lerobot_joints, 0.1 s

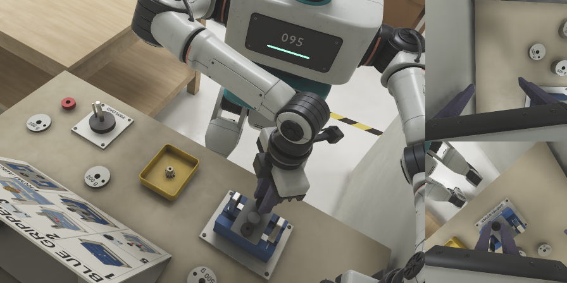R joints 111 1 -101 76 -67 85 131, 452 55 97, 1 0 -100, 86 52 1, 25. L joints 85 15 -46 42 53 -113 17, 625 241 99, 0 0 -100, 0 -100 0, 128. Torso joints 239. Camera 811 6 702, -60 -13 -79, -34 93 10
{"right_j1.pos": 110.8, "right_j2.pos": 0.7, "right_j3.pos": -100.7, "right_j4.pos": 75.5, "right_j5.pos": -67.5, "right_j6.pos": 85.5, "right_j7.pos": 131.0, "right_grip.pos": 19, "left_j1.pos": 85.0, "left_j2.pos": 15.3, "left_j3.pos": -46.1, "left_j4.pos": 42.2, "left_j5.pos": 52.9, "left_j6.pos": -113.1, "left_j7.pos": 17.2, "left_grip.pos": 100, "t1.pos": 239.3}

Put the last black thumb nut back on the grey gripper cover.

{"right_j1.pos": 112.8, "right_j2.pos": 0.2, "right_j3.pos": -103.8, "right_j4.pos": 75.6, "right_j5.pos": -64.4, "right_j6.pos": 83.1, "right_j7.pos": 149.7, "right_grip.pos": 31, "left_j1.pos": 85.2, "left_j2.pos": 15.2, "left_j3.pos": -46.2, "left_j4.pos": 41.9, "left_j5.pos": 52.9, "left_j6.pos": -113.0, "left_j7.pos": 17.1, "left_grip.pos": 100, "t1.pos": 238.7}
